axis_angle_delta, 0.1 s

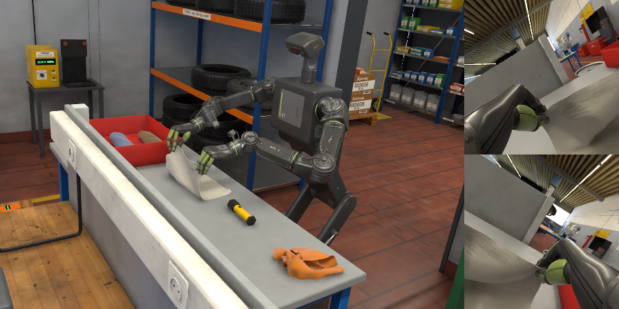R 617 -120 981, 52 17 -84, 85 0 53, 0, tips 13 42 125, 22 49 125, 4 51 126, -13 46 122, -28 49 109. L 617 112 980, 51 -18 -84, -85 1 -52, 0, tips 15 -38 126, 22 -50 125, 3 -49 126, -12 -47 122, -28 -49 110. Base. Camera 1431 1526 1670, -52 -77 -36, -84 53 8

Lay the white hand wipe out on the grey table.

right position: -1.3 -0.3 -0.8; rotation: 0.08 -1.00 0.01 3.1; thumb: 0.5 3.0 -1.4; index: -0.3 -1.7 -0.7; middle: 0.1 -0.9 -0.4; ring: 0.0 0.0 0.0
left position: -1.3 -0.1 -0.9; rotation: -0.05 -1.00 -0.01 2.9; thumb: 0.4 -3.4 -1.6; index: -0.3 1.8 -0.8; middle: 0.2 0.8 -0.5; ring: 0.0 -0.1 0.0; little: 0.0 0.0 0.0
base: 0.0 0.0 0.0
